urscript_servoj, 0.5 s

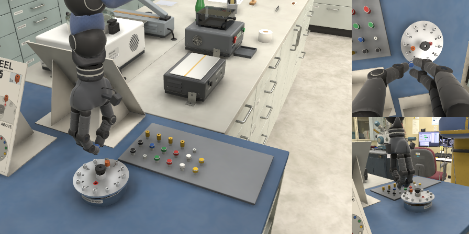R joints 85 11 -101 65 -72 3 71, 917 38 104, 2 9 -100, 28 95 9, 4, tips 0 -14 176, 15 15 179, -15 9 177. Torso joints 870. Base. Camera 490 668 659, 27 -79 -55, -95 -32 0
servoj([1.4837, 0.1921, -1.7593, 1.1275, -1.2609, 0.0452, 1.2342])
rq_move(249)
set_thumb([0.000, -0.014, 0.176])
set_index([0.015, 0.015, 0.179])
set_middle([-0.015, 0.009, 0.177])
set_torso([0.870])
set_base([0.000, 0.000, 0.0000])

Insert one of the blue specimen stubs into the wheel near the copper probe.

servoj([1.4731, 0.1693, -1.7819, 1.0958, -1.2345, 0.0372, 1.2764])
rq_move(255)
set_thumb([0.000, -0.011, 0.175])
set_index([0.015, 0.011, 0.177])
set_torso([0.869])
set_base([0.000, 0.000, 0.0008])
